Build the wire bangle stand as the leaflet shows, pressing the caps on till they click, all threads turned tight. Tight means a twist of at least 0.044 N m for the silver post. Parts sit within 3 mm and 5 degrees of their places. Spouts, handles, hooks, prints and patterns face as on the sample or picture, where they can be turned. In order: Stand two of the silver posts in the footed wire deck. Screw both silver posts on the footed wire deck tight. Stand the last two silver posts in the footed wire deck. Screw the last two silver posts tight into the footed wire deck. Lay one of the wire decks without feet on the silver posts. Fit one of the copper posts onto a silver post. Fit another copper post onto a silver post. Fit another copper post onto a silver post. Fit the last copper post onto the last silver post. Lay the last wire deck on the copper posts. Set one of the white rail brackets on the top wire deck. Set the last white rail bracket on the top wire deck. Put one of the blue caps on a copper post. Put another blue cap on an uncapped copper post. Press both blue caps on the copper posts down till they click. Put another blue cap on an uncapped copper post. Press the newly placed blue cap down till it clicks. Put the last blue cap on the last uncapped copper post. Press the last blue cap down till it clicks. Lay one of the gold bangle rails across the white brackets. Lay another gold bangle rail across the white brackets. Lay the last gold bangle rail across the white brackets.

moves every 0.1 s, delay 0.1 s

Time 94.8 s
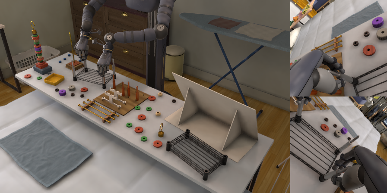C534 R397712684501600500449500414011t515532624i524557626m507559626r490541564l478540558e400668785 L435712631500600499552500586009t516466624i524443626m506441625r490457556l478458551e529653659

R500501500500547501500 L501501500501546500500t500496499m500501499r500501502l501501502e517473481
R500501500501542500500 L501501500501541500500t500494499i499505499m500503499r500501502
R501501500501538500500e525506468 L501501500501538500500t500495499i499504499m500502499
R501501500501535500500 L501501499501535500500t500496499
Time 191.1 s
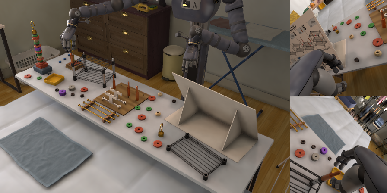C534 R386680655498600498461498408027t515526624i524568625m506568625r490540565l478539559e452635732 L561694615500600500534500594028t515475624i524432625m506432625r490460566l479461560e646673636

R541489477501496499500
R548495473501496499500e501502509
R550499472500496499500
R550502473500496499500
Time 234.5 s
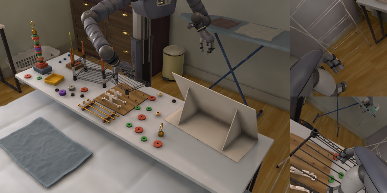C534 R468692585500600500578500563071t515504625i523591626m506589625r490543556l478541551e422626635 L599694678500600500426500567028t515475624i524432625m506432625r490460566l479461560e611673764

Rt501535496i499482500m500482497 B486500499
Rt501536496
Rm500481496
hold
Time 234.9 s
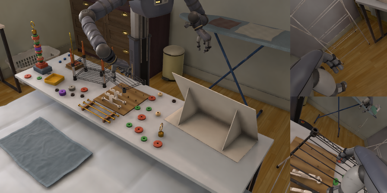C534 R466692588500600500578500563071t515504625i524590626m506589625r490543556l478541551e419626638 L596694681500600500426500567028t515475624i524432625m506432625r490460566l479461560e609673767

hold
hold
hold
R505498504500501500500 L504500503
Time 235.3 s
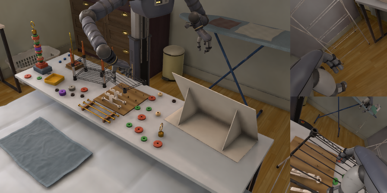C534 R466692588500600500578500563070t515504625i524590626m507589625r490543556l478541551e419626638 L596694680500600500426500567028t515475624i524432625m506432625r490460566l479461560e609673767

R512497506500502500500 L510501506
R521494511500504500500 L520501511500501500500
R530492517500506500500 L528501516500502500500
R539490523500509500500 L536501522500502500500
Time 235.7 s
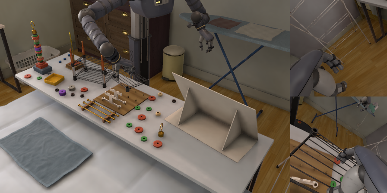C534 R473691591500600500580500559070t515504625i524590626m507589625r490543556l478541551e418624639 L602694683500600500427500568028t515475624i524432625m506432625r490460566l479461560e611672771

R545488526500510500500 L542501525500502500500
R548488527500510499500 L545502526499502500500e521467543
R549488527500510499500 L546502526499502500500
R548489527500510499500 L545502526500502500500
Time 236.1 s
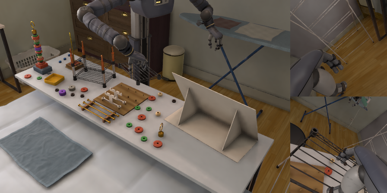C534 R494686603500600500589500546070t514504625i524590626m507589625r490543556l478541551e417622640 L622695695500600500429500570028t515475624i524432625m506432625r490460566l479461560e621657792

R547489527500510499500 L544501525500502500500
R547489527500511500500 L539501522500502500500
R548488526500511500500 L532501518500502500500
R548489526501510499500 L522501513
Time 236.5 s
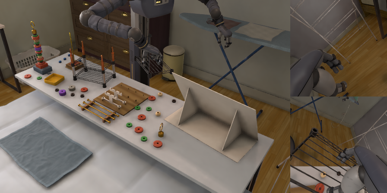C534 R514682615499600499595501532070t514504625i524590626m507589625r490543556l478541551e422629637 L639696704500600500431500573028t515475624i524432625m506432625r490460566l479461560e626643803

R549489526501510499500 L514500509
R548489527500511499500
R548488527500511500500 L502500501
R547488527500510500500
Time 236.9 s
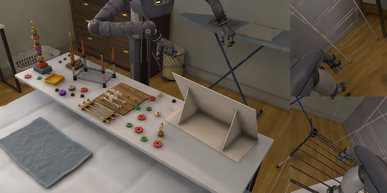C534 R532678624500600500598500519070t514504625i524590626m507589625r490543556l478541551e431638634 L643696706500600500431500573028t515475624i524432625m506432625r490460566l479461560e626640805

R548489527500510499500t503536495i499483499m499481496
R548489527500511499500
R548489527501511500500
R547488527501510500500t503534496m499482497
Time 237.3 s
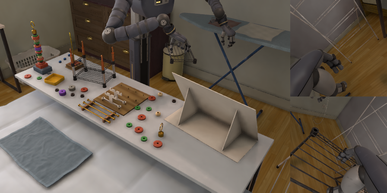C534 R555673637500600500600500502070t515505625i524590626m506589625r490543556l478541551e457651630 L643696706500600500431500573028t515475624i524432625m506432625r490460566l479461560e626640805

R547488527500510500500t502531497i500484500m499484497
R547489527500510499500t501527498i500486500m499486498
R548489527500510499500t501525498i500487500m500487498
R547489527500510500500t500523499i500488500m500488498
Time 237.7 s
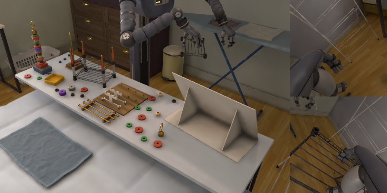C534 R576669649500600500599500487070t516504625i524590625m506589625r490543556l478541551e482656631 L643696706500600500431500573028t515475624i524432625m506432625r490460566l479461560e626640805

R546488527500510500500
R541490524499509499500t500522499i499489500
R534491520499508499500t501524499i499488500m499487498
R523494513500505500500t501526499m499486498
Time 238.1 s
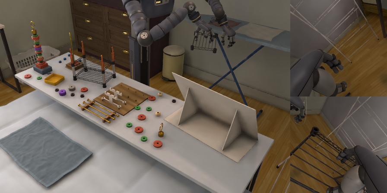C534 R594665659500600500596500474071t515504625i524590625m506589625r490543556l478541551e504655637 L643696707500600500431500573028t515475624i524432625m506432625r490460566l479461560e626640805

R514495508500503500500
hold
R501499501t501528498i500486501
R500499500500500499500t501531497i499485500m500484497
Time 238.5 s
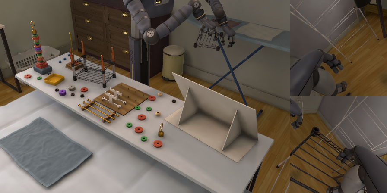C534 R597664661500600500596500471071t515504625i524590625m506589625r490543556l478541551e509654639 L643696706500600500431500573028t515475624i524432625m506432625r490460566l479461560e626640805

Rt501532497i499484500m500483497
R499499500t501535496i499482500m500482497
B500500497
Rt502535496 B500500491
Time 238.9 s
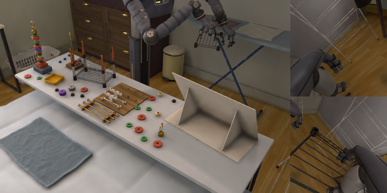C534 R597664661500600500596500471070t514504625i524590626m506589625r490543556l478541551e509654639 L643696706500600500432500573028t515475624i524432625m506432625r490460566l479461560e626640805

B500500484
B500500477
L499500499 B500500470
B500500463
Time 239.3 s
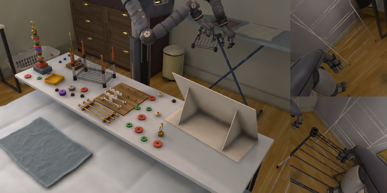C534 R593664656500600500594500466070t514504625i524590626m507589625r490543556l478541551e504654639 L641696700500600500435500576028t515475624i524432625m506432625r490460566l479461560e629640801

R499499499 L499500499 B500500458
L499499499 B500500452
B500500447
B500500441
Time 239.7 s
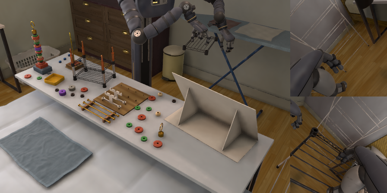C534 R579664644500600500588500452070t514504625i524590626m507589625r490543556l478541551e487654641 L632696680500600500448500585028t515475624i524432625m506432625r490460566l479461560e636640780

R499499500 B500500437
L499500500 B500500432
L499500500500501500500 B500500428
B500500424
